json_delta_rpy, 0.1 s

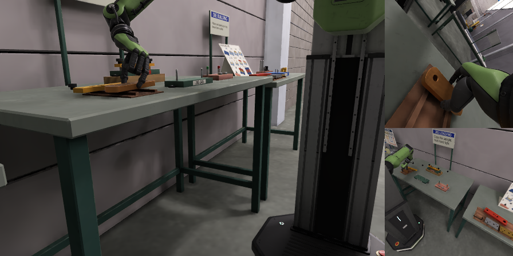R 455 -487 893, 35 -1 -94, 4 100 0, 28, tips 16 18 124, 16 78 125, 6 44 69, -10 40 61. Base. Camera 982 79 944, -80 -55 -24, -56 83 -2

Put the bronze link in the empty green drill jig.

{"arm": {"position": {"x": 7.4, "y": 1.3, "z": 20.0}, "rotation": {"roll": 0.1, "pitch": 0.1, "yaw": -0.8}, "grip": 0.13, "middle": {"middle_x": -0.1, "middle_y": 0.0, "middle_z": -1.5}, "ring": {"ring_x": 0.0, "ring_y": 0.5, "ring_z": -1.6}}}
